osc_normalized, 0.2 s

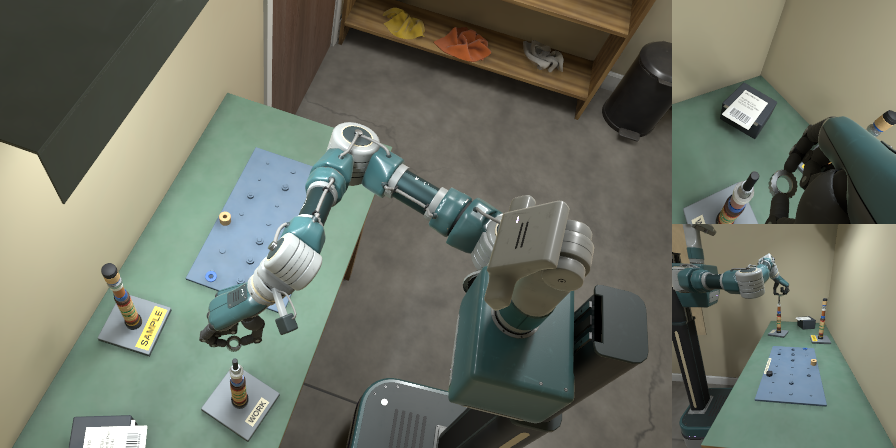R 496 102 273, -8 22 -97, 94 34 0, 12, tips 17 28 107, 17 65 108, 7 44 66, -10 42 59, -22 41 54. Camera 335 460 1332, 3 -52 -85, -97 -22 10

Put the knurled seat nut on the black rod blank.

[-0.028, 0.090, -0.002, 0.000, 0.000, 0.000, 1.00, 0.002, 0.013, -0.006, 0.000, 0.000, 0.000, 0.000, 0.000, -0.013, 0.000, 0.000, -0.006, -0.002, 0.000, -0.007]
